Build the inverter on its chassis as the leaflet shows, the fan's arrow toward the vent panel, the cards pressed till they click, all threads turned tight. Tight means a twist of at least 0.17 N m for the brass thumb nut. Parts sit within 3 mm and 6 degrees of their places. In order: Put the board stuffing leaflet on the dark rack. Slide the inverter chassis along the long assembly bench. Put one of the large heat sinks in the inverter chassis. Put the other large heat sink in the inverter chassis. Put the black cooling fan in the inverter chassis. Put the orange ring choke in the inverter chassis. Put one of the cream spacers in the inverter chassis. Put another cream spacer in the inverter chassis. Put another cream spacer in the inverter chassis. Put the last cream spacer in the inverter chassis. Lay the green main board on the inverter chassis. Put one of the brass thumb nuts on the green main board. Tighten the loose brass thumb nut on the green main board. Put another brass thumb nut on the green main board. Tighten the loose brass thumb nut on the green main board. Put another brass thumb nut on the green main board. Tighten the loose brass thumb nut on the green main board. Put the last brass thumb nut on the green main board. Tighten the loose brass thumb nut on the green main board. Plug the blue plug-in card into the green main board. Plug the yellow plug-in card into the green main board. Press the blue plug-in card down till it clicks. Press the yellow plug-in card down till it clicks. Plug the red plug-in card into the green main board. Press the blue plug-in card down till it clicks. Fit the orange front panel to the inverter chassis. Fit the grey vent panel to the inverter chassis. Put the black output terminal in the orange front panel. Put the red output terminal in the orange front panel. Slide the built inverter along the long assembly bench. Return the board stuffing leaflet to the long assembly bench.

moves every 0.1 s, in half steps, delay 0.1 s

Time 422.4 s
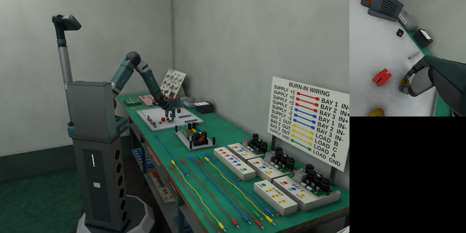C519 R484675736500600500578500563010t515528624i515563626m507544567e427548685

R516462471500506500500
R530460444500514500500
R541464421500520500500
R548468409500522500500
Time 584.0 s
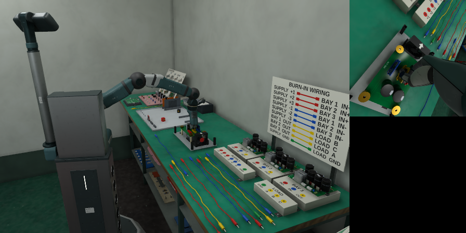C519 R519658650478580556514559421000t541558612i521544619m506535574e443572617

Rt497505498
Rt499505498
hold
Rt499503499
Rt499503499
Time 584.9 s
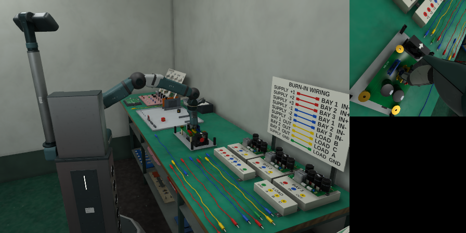C519 R519658650477580556514559421000t544559611i521544619m506535574e443572617

Rt508486505i499500500
Rt506481508
Rt505479508
Rt506495500
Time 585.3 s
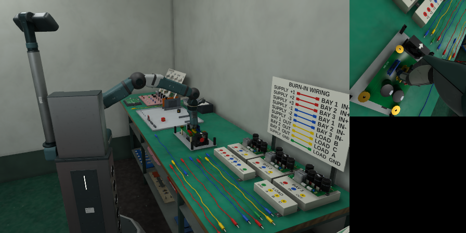C519 R519658650478580556514559421000t551546617i521544619m506535574e443572617

Rt505509494
Rt504517491
Rt504520490
R502500496500502500500t505518489
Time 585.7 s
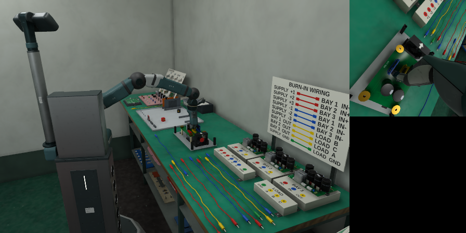C519 R519658651477580556514559421000t554544617i521544619m506535574e443571617

Rt504517490
hold
R505500492t501516491
hold
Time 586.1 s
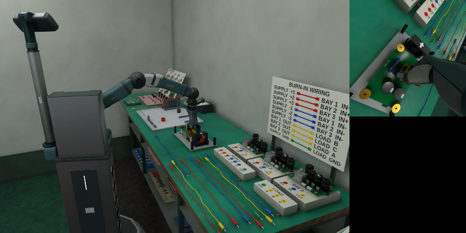C519 R519658651477580556515559421000t557546616i521544619m506535574e442571617

Rt492516495
Rt487518496
Rt487518496
Rt493511496
Rt498504498
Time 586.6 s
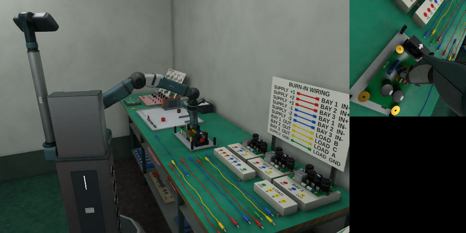C519 R520658649478580556514559421000t545561613i521544619m506535574e443571617

Rt497503499
R500500502t496502501
hold
Rt496501500
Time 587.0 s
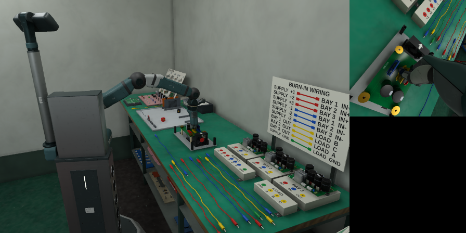C519 R520658650478580556513559421000t544561613i521545619m506535574e443571617

R500502500
Rt495501500
hold
hold
